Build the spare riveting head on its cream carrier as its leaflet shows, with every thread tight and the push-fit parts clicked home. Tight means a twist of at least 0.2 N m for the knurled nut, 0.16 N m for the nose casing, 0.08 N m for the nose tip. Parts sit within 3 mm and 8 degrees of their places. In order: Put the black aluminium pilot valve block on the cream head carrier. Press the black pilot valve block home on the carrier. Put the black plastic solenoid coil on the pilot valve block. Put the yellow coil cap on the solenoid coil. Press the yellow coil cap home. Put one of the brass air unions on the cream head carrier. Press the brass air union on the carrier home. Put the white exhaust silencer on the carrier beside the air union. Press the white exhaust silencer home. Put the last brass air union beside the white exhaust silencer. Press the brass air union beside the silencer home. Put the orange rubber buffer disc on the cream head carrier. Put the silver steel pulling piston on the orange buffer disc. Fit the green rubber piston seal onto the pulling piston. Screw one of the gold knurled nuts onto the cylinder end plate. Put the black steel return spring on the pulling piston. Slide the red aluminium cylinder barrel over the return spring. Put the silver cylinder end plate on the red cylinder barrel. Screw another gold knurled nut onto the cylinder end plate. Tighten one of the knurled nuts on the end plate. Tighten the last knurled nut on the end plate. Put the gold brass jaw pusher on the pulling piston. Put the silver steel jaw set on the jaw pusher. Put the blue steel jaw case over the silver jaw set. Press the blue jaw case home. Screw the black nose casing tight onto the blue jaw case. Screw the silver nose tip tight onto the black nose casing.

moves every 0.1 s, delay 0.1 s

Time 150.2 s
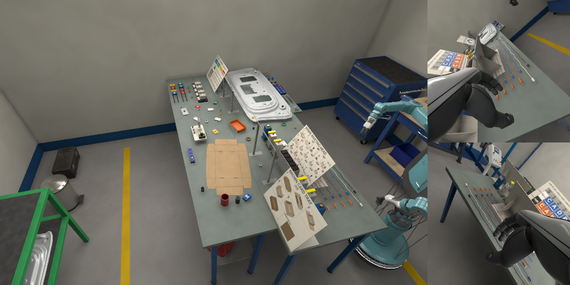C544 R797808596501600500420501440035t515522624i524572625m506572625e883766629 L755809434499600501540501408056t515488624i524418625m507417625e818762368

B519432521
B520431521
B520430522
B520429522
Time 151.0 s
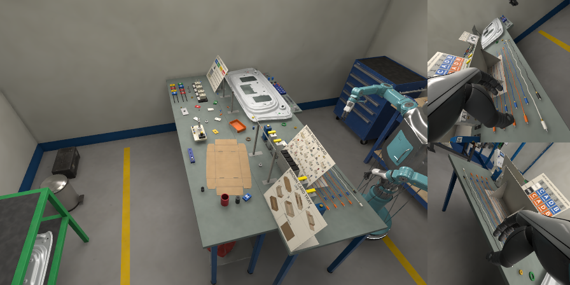C544 R779808648501600500429501430035t515522624i524572625m506572625e860766693 L759809482499600501552501415056t515488624i524418625m507417625e831762426

B520427522
B520428522
B520428523
B520429523
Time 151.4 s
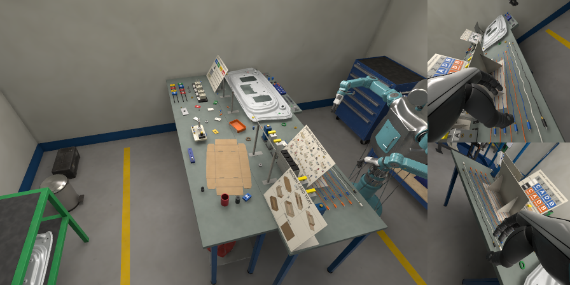C544 R768808675501600500434501425035t515522624i524572625m506572625e845766725 L759808508499600501558501418056t515488624i524418625m507417625e834762456

B520429522
B520430521
B519431521
B519433521
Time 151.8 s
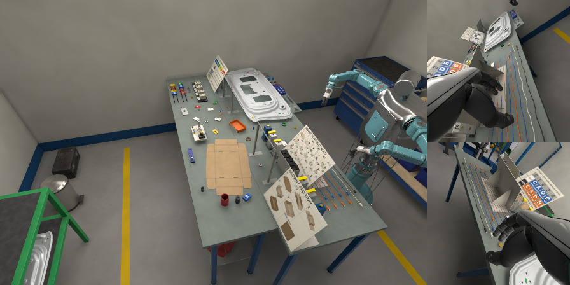C544 R754808699501600500439501421035t515522624i524572625m506572625e828766754 L757808532499600501563501423056t515488624i524418625m507417625e836762485

B518434521
B518436521
B517438520
B517439519
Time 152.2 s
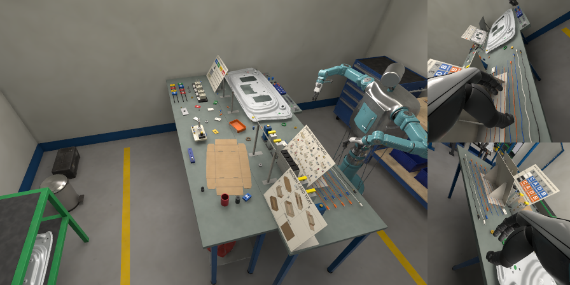C544 R740808721501600500444501417035t515522624i524572625m506572625e811766780 L754808554499600500568501427056t515488624i524418625m507417625e835762512

B516441518
B516444517
B515446517
B514448516
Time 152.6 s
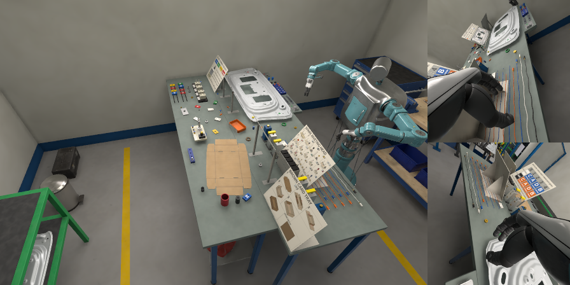C544 R727808740501600500449501414035t515522624i524572625m506572625e795766802 L750808574499600500572501431056t515488624i524418625m507417625e833762536

B513451515
B512454514
B512456514
B511459513
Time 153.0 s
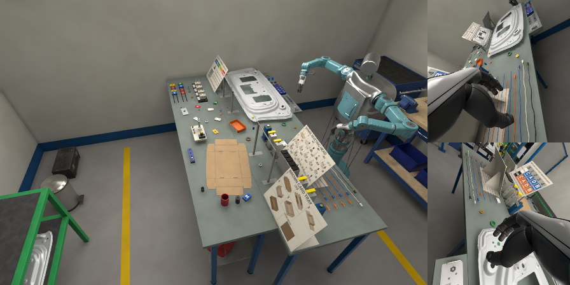C544 R715808755501600500453501412035t515522624i524572625m506572625e780766820 L746808590499600500575501434056t515488624i524418625m507417625e831762556

B510463512
B509466511
B509469510
B508472508
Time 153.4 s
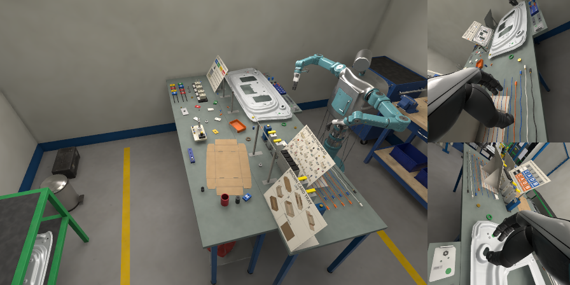C544 R706808765501600500456501410035t515522624i524572625m506572625e769766832 L742808602499600500578501437056t515488624i524418625m507417625e829762570

B506475507
B505479507
B505483506
B504486504
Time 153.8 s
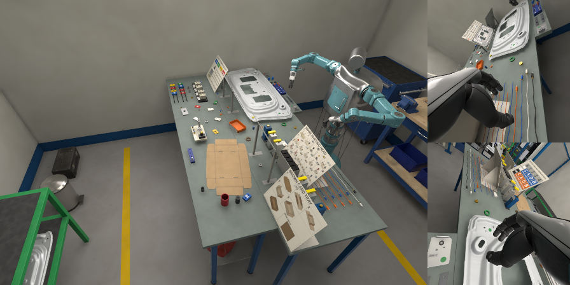C544 R700808772501600500458500409035t515522624i524572625m506572625e762766840 L740808610499600500579501439056t515488624i524418625m507417625e827762579

B503489503
B502493502
hold
hold
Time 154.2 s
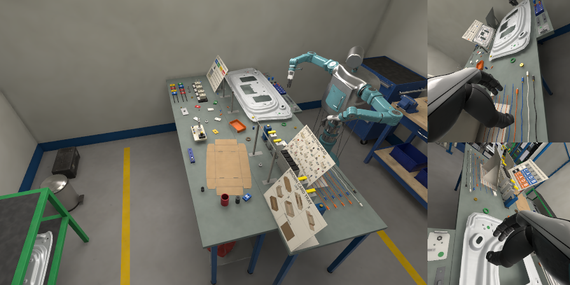C544 R697809775501600500459500409035t515522624i524572625m506572625e759766843 L738808613499600500579501439056t515488624i524418625m507417625e826762582

L497503503500499500500
L493505510500498500500
L488509518500496500500
L483513524500495500500
